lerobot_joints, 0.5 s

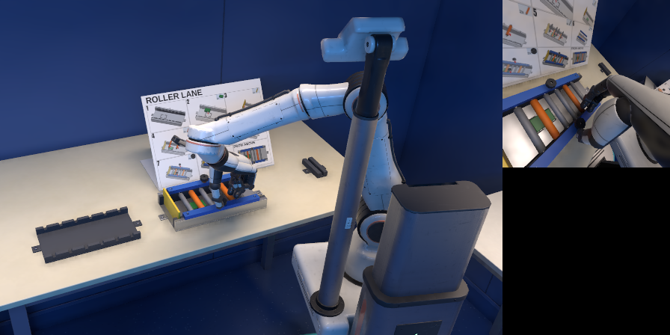R joints -72 10 110 -61 100 101, 306 369 71, 0 0 -100, 65 -76 0, 50, tips 15 28 176, 34 99 178, 9 99 178, -14 57 94, -30 55 84. Torso joints 421. Base. Camera -1006 612 1054, 81 -19 -55, -18 -98 7
{"j1.pos": -72.4, "j2.pos": 10.0, "j3.pos": 109.7, "j4.pos": -61.4, "j5.pos": 99.7, "j6.pos": 101.4, "grip.pos": 37, "thumb_x.pos": 14.7, "thumb_y.pos": 27.8, "thumb_z.pos": 176.4, "index_x.pos": 34.1, "index_y.pos": 98.9, "index_z.pos": 177.8, "middle_x.pos": 9.3, "middle_y.pos": 99.4, "middle_z.pos": 177.7, "ring_x.pos": -13.9, "ring_y.pos": 57.3, "ring_z.pos": 93.9, "little_x.pos": -30.4, "little_y.pos": 55.3, "little_z.pos": 84.3, "t1.pos": 420.7, "forward.pos": 0.0, "left.pos": 0.0, "turn_left.pos": 0.0}

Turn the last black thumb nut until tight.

{"j1.pos": -70.2, "j2.pos": 13.4, "j3.pos": 105.5, "j4.pos": -62.3, "j5.pos": 99.4, "j6.pos": 99.7, "grip.pos": 29, "thumb_x.pos": 26.3, "thumb_y.pos": 39.6, "thumb_z.pos": 176.3, "index_x.pos": 34.1, "index_y.pos": 98.9, "index_z.pos": 177.8, "middle_x.pos": 9.3, "middle_y.pos": 99.3, "middle_z.pos": 177.6, "ring_x.pos": -13.9, "ring_y.pos": 57.3, "ring_z.pos": 94.0, "little_x.pos": -30.2, "little_y.pos": 55.4, "little_z.pos": 84.3, "t1.pos": 420.6, "forward.pos": -0.4, "left.pos": 0.1, "turn_left.pos": 0.0}
